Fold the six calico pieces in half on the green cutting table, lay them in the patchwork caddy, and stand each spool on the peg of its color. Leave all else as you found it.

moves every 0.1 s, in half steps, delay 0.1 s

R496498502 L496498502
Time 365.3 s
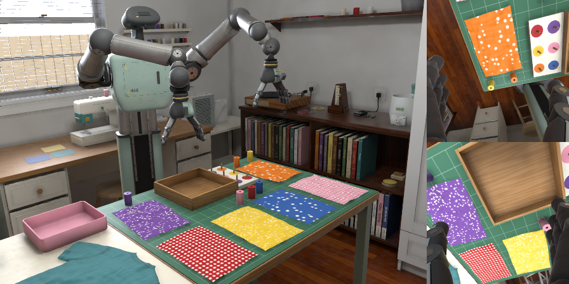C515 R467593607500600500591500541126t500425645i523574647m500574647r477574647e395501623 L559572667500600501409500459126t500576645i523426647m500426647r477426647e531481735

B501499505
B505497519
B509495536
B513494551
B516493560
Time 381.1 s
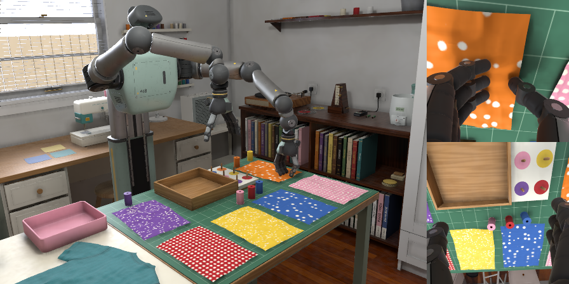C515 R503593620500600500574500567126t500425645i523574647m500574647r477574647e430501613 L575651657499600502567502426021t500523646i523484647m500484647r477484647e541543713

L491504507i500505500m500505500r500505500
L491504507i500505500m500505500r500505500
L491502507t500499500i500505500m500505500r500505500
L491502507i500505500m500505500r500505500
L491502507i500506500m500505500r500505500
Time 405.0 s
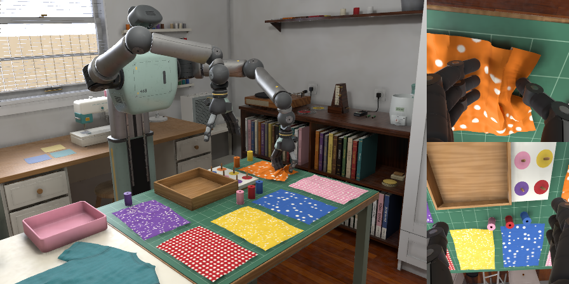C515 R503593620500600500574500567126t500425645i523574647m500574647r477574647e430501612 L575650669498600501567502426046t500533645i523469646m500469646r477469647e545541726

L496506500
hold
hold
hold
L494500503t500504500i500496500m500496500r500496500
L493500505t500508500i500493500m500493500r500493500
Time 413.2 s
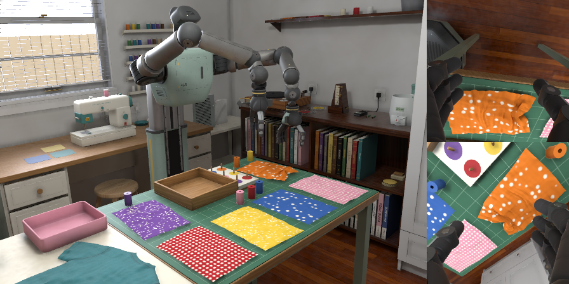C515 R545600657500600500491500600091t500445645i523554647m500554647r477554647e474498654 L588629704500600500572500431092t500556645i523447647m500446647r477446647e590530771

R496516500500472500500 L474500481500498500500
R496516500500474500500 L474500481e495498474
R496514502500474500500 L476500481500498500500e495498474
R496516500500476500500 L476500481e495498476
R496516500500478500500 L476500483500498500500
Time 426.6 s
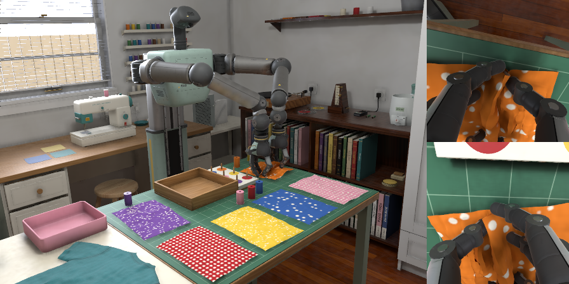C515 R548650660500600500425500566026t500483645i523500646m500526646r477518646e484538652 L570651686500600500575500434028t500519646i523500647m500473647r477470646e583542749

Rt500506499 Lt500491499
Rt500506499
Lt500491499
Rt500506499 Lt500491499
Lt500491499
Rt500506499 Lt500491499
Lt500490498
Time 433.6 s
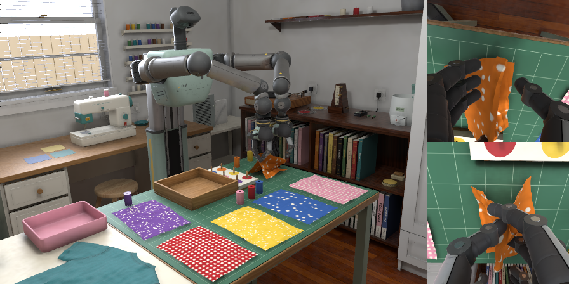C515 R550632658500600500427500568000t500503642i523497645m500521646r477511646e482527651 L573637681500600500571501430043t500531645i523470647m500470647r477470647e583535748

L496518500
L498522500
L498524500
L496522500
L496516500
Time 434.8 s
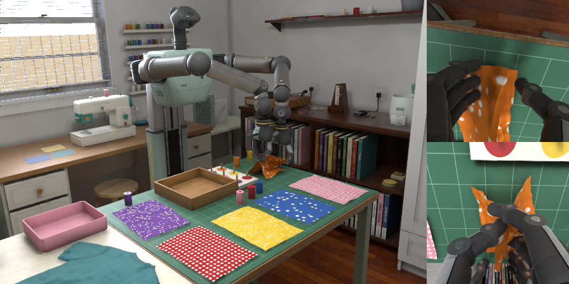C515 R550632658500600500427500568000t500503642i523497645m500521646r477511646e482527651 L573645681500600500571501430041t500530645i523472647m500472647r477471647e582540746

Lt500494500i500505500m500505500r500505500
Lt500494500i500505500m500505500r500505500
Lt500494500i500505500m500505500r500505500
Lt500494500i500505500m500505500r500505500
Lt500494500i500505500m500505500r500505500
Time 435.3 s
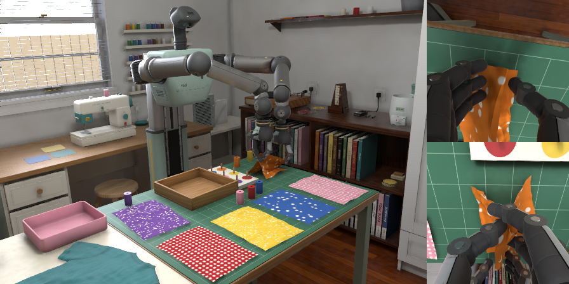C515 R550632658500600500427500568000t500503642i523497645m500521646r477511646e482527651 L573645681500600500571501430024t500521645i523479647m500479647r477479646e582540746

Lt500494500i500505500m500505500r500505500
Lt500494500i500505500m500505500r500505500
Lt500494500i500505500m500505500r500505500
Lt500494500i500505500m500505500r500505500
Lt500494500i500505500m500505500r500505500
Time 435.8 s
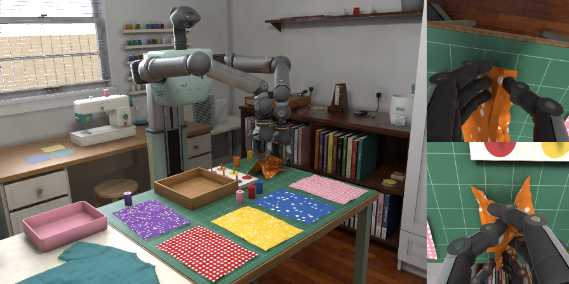C515 R550632658500600500427500568000t500503642i523497645m500521646r477511646e482527651 L573645681500600500571501430008t500512645i523487647m500487647r477487647e582540746

Lt500494500i500505500m500505500r500505500
Lt500494500i500505500m500505500r500505500
Lt500494500i500505500m500505500r500505500
Lt500494500i500505500m500505500r500505500
Lt500494499i500505500m500507499r500505500
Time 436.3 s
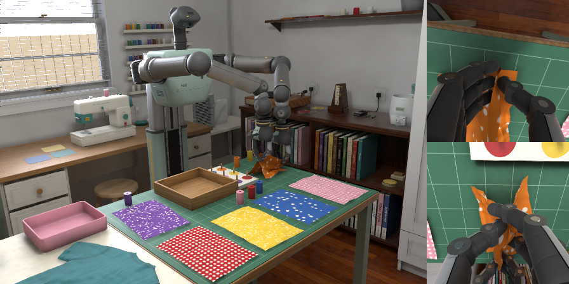C515 R550632658500600500427500568000t500503642i523497645m500521646r477511646e482527651 L573645681500600500571501430000t500508646i523493647m500490648r477493647e582540746

Lt500497499i500505500m500503499r500505500
Li500505500r500506500
Lt500492497i500501499m500506498r500502499
Lt500489495i500502498m500509497r500502498
Rt500501499 Lt500487495i500502498r500502498
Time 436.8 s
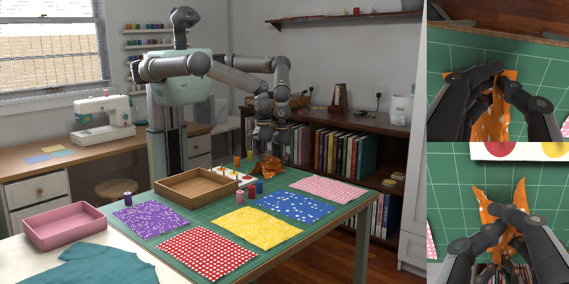C515 R550632658500600500427500568000t500503643i523497645m500521646r477511646e482527651 L573645681500600500571501430000t500507646i523499646m500490648r477498646e582540746

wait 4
Lm500511496
hold
hold
R498496500 L498494500
R500494498500502500500 L498488500
R502492498500504500500 L498482500500502498500
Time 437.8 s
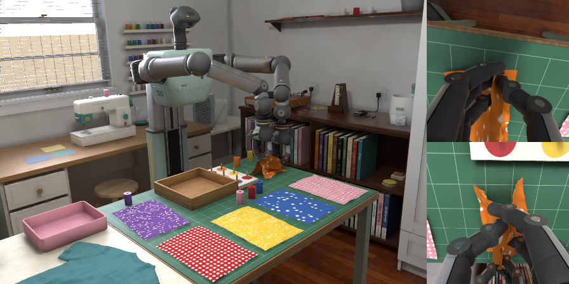C515 R550632657500600500427500568000t500503642i523497645m500521646r477511646e482527651 L573644681500600500571501430000t500506647i523500645m500489649r477499646e582539747

R502490498500504500500 L498478500
R504488498500504500500 L498474500500502500500
R504486496500506500500 L498472500
R504484496 L498472500500502500500
R502484496500504500500 L500470500500502500500
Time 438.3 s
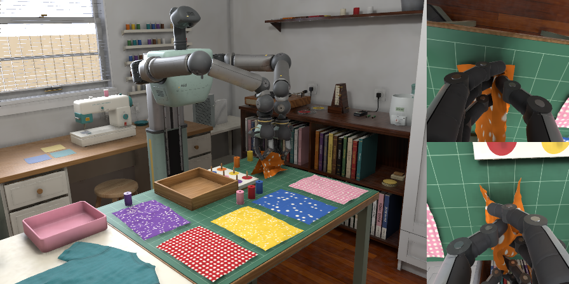C515 R552628656500600500430500571000t500503642i523497645m500521646r477511646e483526652 L574637681500600500569500428000t500506647i523500645m500489649r477500645e583535748

R502486496 L500470500500502500500
R502486496500502500500 L500470498500502500500
R502484496500502498500 L500470498
R502484498500502498500 L500472498500502500500
R500484498500502500500 L498472496e495476495
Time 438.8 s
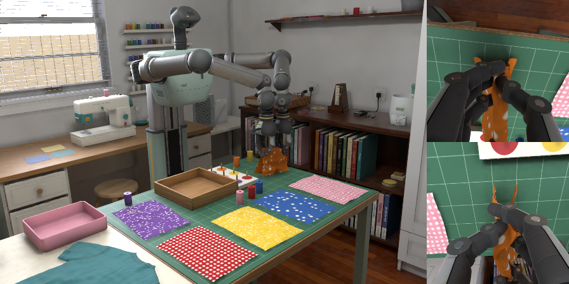C515 R553625655500600500432500573000t500503642i523497645m500521646r477511646e483524652 L574630680500600500568500427000t500506647i523500645m500489649r477500645e583532749

R500484498500502500500 L500470496500502500500e493472491
R500482498 L502470496e493472493
R500484496500502500500 L502472496e493476493
R500486498 L500474496
R498486498 L502476496500502500500
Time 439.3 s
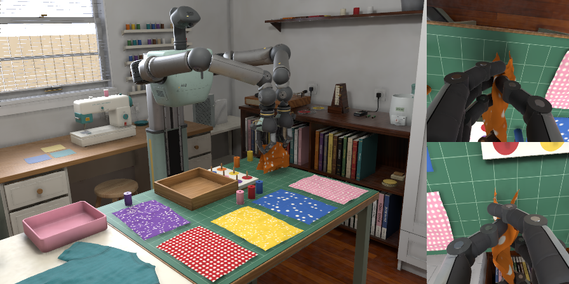C515 R554621654500600500433500574000t500503642i523497645m500521646r477511646e483522653 L575623679500600500568500427000t500506647i523500645m500489649r477500645e582524748

R498490500 L500482498
R498492500 L500488498
L498494500
R496496500
hold
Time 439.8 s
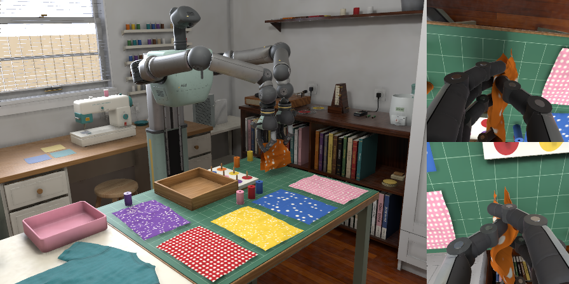C515 R554620654500600500433500574000t500503642i523497645m500521646r477511646e483521653 L576621679500600500567500426000t500506647i523500645m500489649r477500645e582523748

hold
hold
hold
hold
R501502494 L501498494
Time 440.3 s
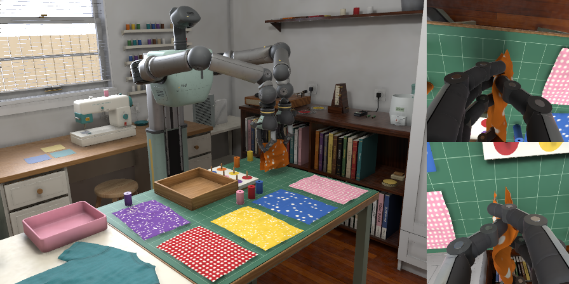C515 R554620654500600500433500574000t500503642i523497645m500521646r477511646e483521653 L576621679500600500567500426000t500506647i523500645m500489649r477500645e582523748

R507504489 L507500489
R510508485 L512504482
R512512480 L514506480
R510516485 L510508485500500498500
R505518491 L505512491
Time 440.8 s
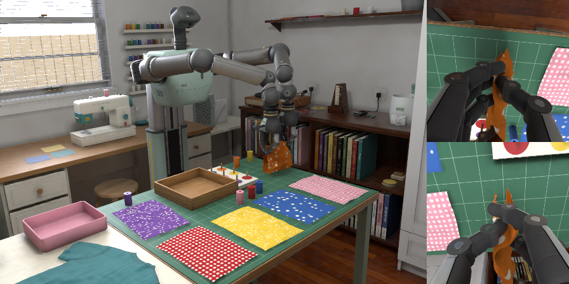C515 R558623650500600500433500574000t500503642i523497645m500521646r477511646e486525656 L579622674500600500567500426000t500506647i523500645m500489649r477500645e580524744

R496518498 L496516502
R489520507 L485520512
R482522514 L478522521
R478524519 L477522523
R476524521 L476524521
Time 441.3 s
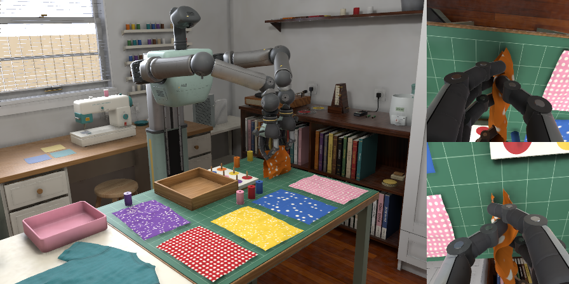C515 R555630653500600500433500574000t500503642i523497645m500521646r477511646e485528654 L576629678500600500567500426000t500506647i523500645m500489649r477500645e581528746

R477524523 L478524521
R476522521 L478524521
R478522521 L480522518
R480520518 L482522518
R480520516 L480522518
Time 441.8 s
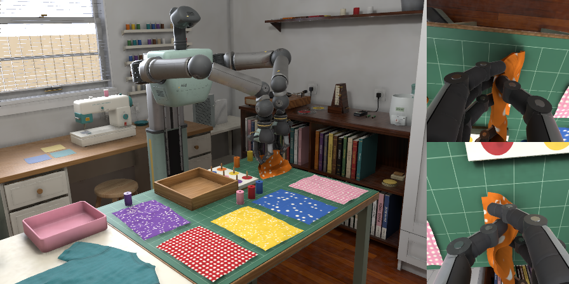C515 R550636658500600500433500574000t500503642i523497645m500521646r477511646e483530651 L571636683500600500567500426000t500506647i523500645m500489649r477500645e583531749

R478522519 L480524518
R478522521 L480522518
R478520521 L480522520e500506500
R480518518 L480520518e500508500
R480518520 L480520518
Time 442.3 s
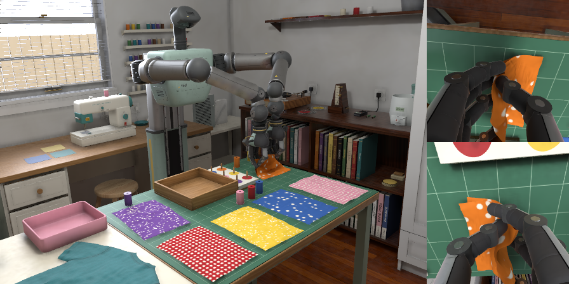C515 R545642663500600500433500574000t500503642i523497645m500521646r477511646e481533648 L566642688500600500567500426000t500506647i523500645m500489649r477500645e584534750

R478518521 L480522520
R478518521 L480520520
R478518521 L480518520
R480514520 L480518518
R482512518 L484514516
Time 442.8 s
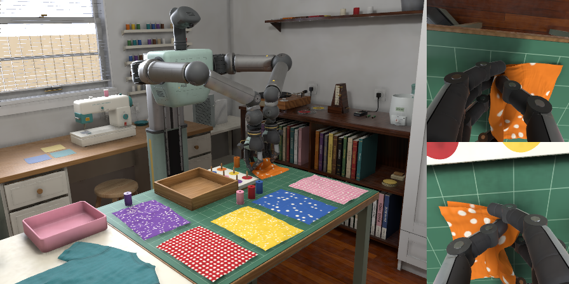C515 R540647669500600500433500574000t500503642i523497645m500521646r477511646e480536647 L561648693500600500567500426000t500506647i523500645m500489649r477500645e585538752

R485510512e502502500 L487510512
R489506509 L491506509
L493504505
hold
hold
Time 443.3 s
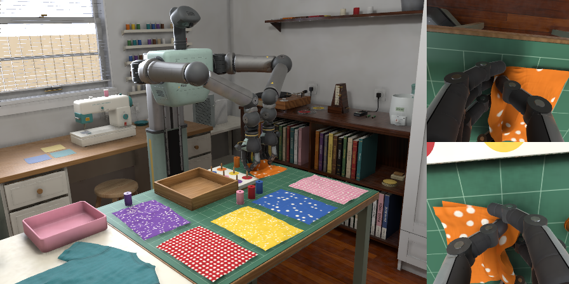C515 R538648670500600500433500574000t500503642i523497645m500521646r477511646e480537647 L560650695500600500567500426000t500506647i523500645m500489649r477500645e585539753

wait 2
R494498503 L496496502t500489494m500511496
R493498505t500492502i500508501m500501500r500504500 L495496505t500497496i500493501m500504497r500493501
R491498505t500477503i500521502m500505500r500512501 L493498505t500513499i500481502m500492499r500481502
R493498505t500471503i500525502m500508501r500517501 L493498505t500523499i500473502m500483499r500473502
R493498507t500473501i500519500m500507500r500515500 L493498507t500524500i500478501m500482500r500478501
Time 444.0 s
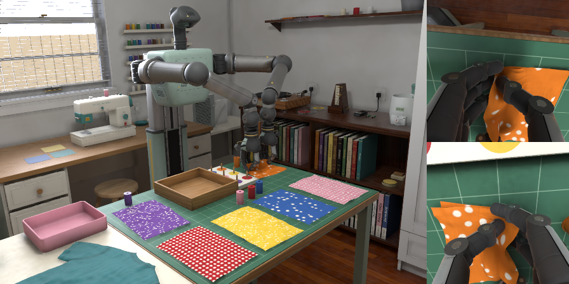C515 R537648671500600500433500574019t500487645i523513647m500524646r477520647e479536646 L559649696500600500567500426013t500514646i523485647m500483647r477485647e585539753

R493498507t500482500i500516500r500509500 L493496507i500486500m500488499
R493498507 L493498507
R493498505i500507500m500501500 L493498505
R493498505 L493498505
R493496507 L493496505
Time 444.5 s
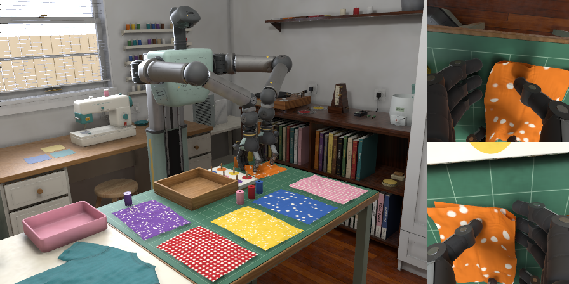C515 R536648673500600500433500574041t500470645i523528646m500529646r477529647e479536646 L558649697500600500567500426042t500531645i523471647m500471646r477472647e585539754

R493496507 L493496507
R493498507 L493498507
R491498507 L493498505
R491498505 L493498505
R494498503
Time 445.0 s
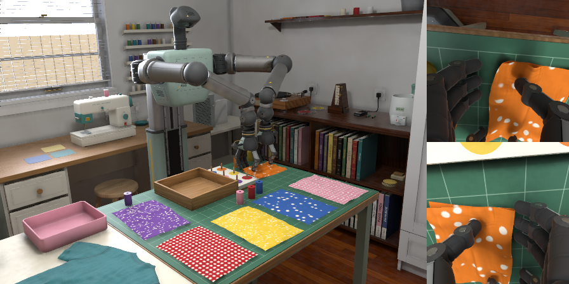C515 R535648674500600500433500574041t500470645i523529646m500529646r477529647e479536646 L557649698500600500567500426042t500531645i523471647m500471646r477472647e586539755

hold
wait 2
R496496500 L496496502
R496494502 L494494503
R495490505 L495490505
R493486505 L495486507
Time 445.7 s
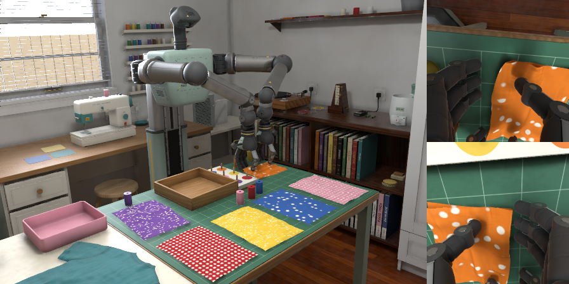C515 R534647675500600500433500574041t500469645i523529646m500529646r477529647e479536645 L556648699500600500567500426042t500531645i523471647m500471646r477472647e586538755

R493478505 L493478507
R494472503 L493474505
R496468502 L494468503
R496466500 L496464500
R496460500 L496458500
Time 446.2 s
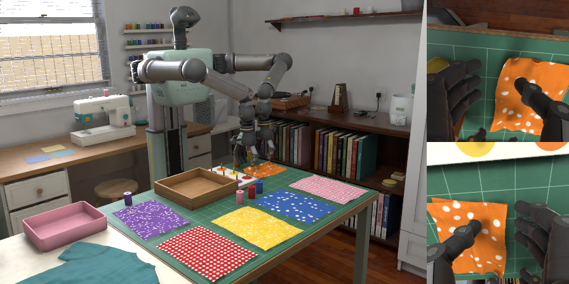C515 R533641676500600500433500574041t500469645i523529646m500529646r477529647e477531644 L555642700500600500567500426042t500531645i523471647m500471646r477472647e587535757

R498454500 L496454500
R498452500 L496452500e498470502
R498456500 L498454500e498472504
R496464500 L498464500e498478502
R498474500 L498476500
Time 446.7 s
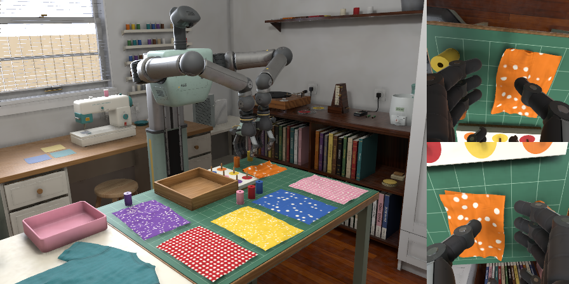C515 R533629676500600500433500574041t500469645i523529646m500529646r477529647e475524643 L555630700500600500567500426042t500531645i523471647m500471646r477472647e587528759

R498486500 L498486500
hold
hold
hold
L496498500 B502497500
B506489500
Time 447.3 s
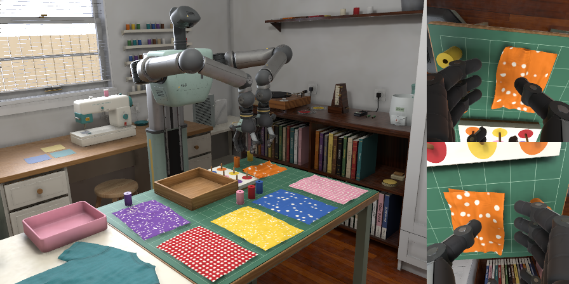C515 R533627676500600500433500574041t500469645i523529646m500529646r477529647e475523643 L555628700500600500567500426042t500531645i523471647m500471646r477472647e586527759

B512477501
B518466501
B524456501
B528450500
B530445501
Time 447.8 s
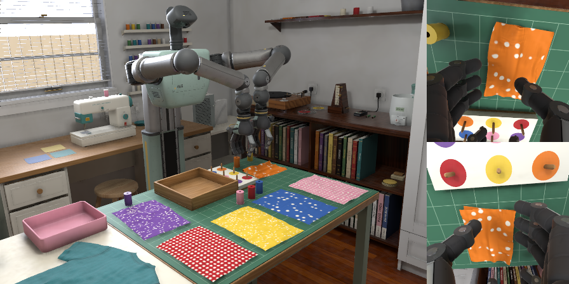C515 R526627655500600500433500574041t500469645i523529646m500529646r477529647e467523622 L547628679500600500567500426042t500531645i523471647m500471646r477472647e579527738

B530445501
B528447501
B525453501
B522460501
B517469500
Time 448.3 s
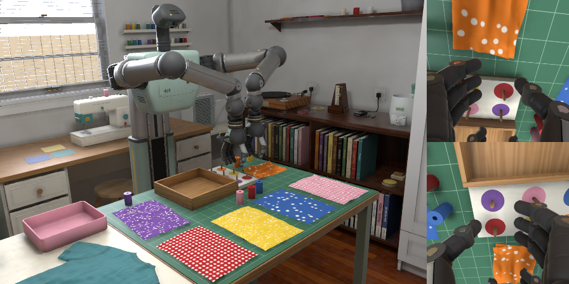C515 R516627628500600500432500574041t500469645i523529646m500529646r477529647e458523594 L538628653500600500568500426042t500531645i523471647m500471646r477472647e569527711

B511480500
B505492501
B506498509
B514499522
B525496538
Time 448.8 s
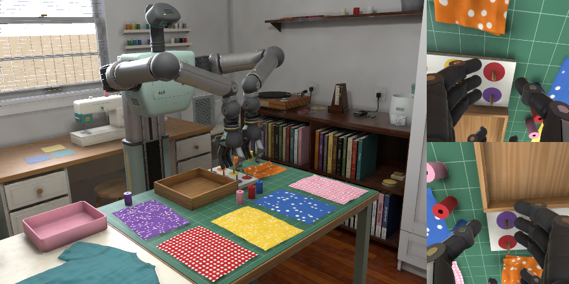C515 R517626623500600500430501572041t500469645i523529646m500529646r477529647e461523587 L538627648501600500570499428042t500531645i523471647m500471646r477472647e568526707

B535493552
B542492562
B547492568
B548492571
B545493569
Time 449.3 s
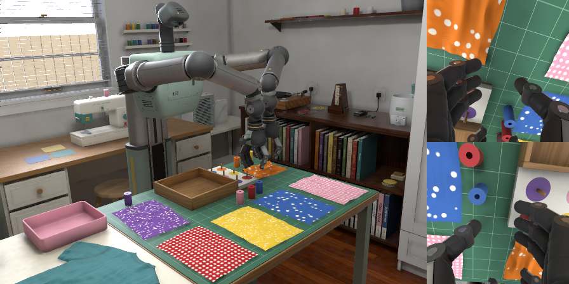C515 R548627625500600500416500554041t500469645i523529646m500529646r477529647e500523579 L562628654500600500584500446042t500531645i523471647m500471646r477472647e577527720

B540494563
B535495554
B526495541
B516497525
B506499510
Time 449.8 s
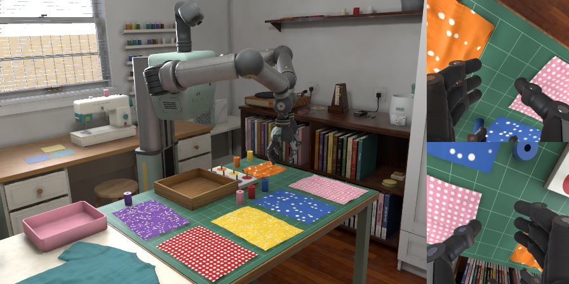C515 R569627634500600500408500538041t500469645i523529646m500529646r477529647e530523580 L578628665500600500592500462042t500531645i523471647m500471646r477472647e581526733

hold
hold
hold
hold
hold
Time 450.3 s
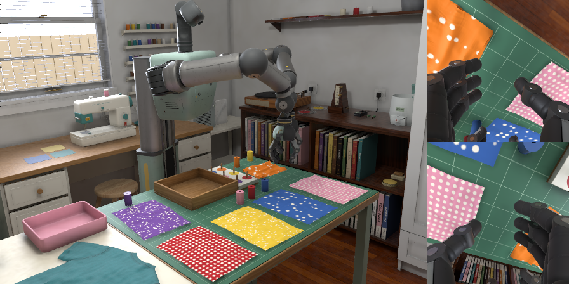C515 R569627635500600500407500538041t500469645i523529646m500529646r477529647e531523580 L578628666500600500593500462042t500531645i523471647m500471646r477472647e581527733

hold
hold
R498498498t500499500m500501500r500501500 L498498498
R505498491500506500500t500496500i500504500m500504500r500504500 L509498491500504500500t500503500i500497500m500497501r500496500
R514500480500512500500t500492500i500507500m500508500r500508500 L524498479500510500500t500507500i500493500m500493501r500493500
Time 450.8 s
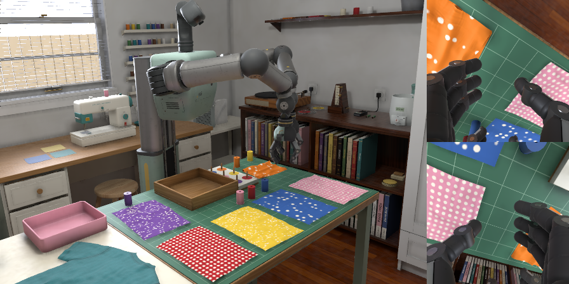C515 R570627634500600500408500539043t500469645i523530646m500530646r477530647e531523580 L579628665500600500592500461043t500531645i523471647m500471647r477471647e581527732

R523500469500518500500t500490500i500510500m500510500r500510500 L542498465500516500500t500510500i500490500m500490500r500490500
R532502460500522500500t500488500i500512500m500512500r500511500 L555500455500522500500t500511500i500489500m500489500r500489500
R537504455500526500500t500488500i500512500m500512500r500512500 L562500448500526498500t500512500i500488500m500488500r500488500
R539504453500530500500t500487500i500512500m500512500r500512500 L566502446500526498500t500512500i500488500m500488500r500488500
R539506453500530498500t500488500i500511500m500511500r500511500 L566502446500526498500t500513500i500488500m500488500r500488500
